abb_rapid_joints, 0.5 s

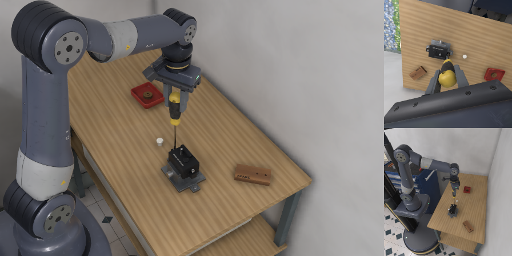R joints -11 21 85 -1 75 -12, 467 78 234, -2 -1 -100, -40 92 0, 33. Torso joints 456. Base. Camera -57 -607 997, 46 54 -70, 78 -62 4
MoveAbsJ [-11.1,21.3,85.0,-0.5,74.8,-12.3], vmax, fine, tool0;
g_MoveTo 32.6;
Set_torso [455.5];
Set_base [0.0,0.0,0.0];

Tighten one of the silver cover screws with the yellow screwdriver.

MoveAbsJ [-10.4,21.7,85.1,0.5,74.6,53.6], vmax, fine, tool0;
g_MoveTo 23.3;
Set_base [0.0,-0.1,0.0];
